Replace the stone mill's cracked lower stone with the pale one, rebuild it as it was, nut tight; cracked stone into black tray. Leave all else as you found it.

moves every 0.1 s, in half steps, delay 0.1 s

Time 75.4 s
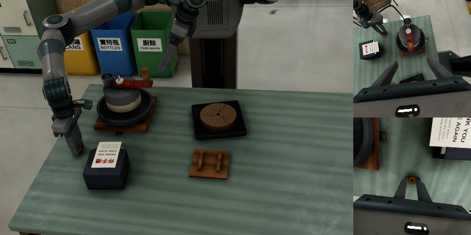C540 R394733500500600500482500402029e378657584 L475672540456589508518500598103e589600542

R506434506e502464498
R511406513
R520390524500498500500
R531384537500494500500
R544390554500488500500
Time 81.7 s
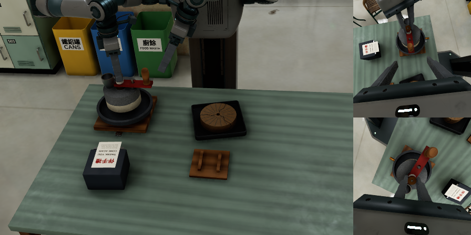C540 R432690547500600500521500402029e368636601 L475672540456589508518500598103e589600541

hold
R504504500
R504502500500500500490
hold
R502502502
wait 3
R502500502
hold
R504502502
hold
R504502500
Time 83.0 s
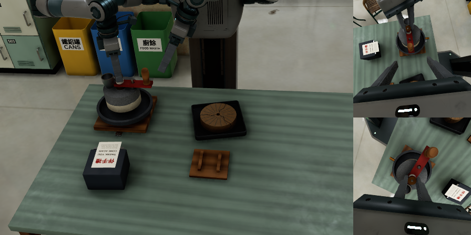C540 R432691547500600500521500402029e368637601 L475672540456589508518500598103e589600541

R502500500
hold
R500502500
R500502502
hold
R500502504
R502502504
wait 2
R504500506
R506502504
hold
R506500502
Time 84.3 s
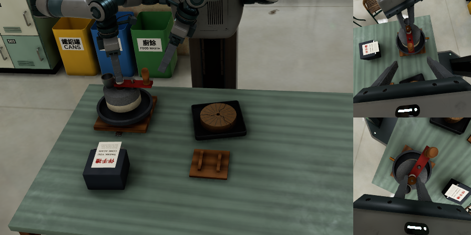C540 R432691547500600500521500402029e368637601 L475672540456589508518500598103e589600541

hold
R508502503
R506502500
R506502498
hold
R504500498
R502502496
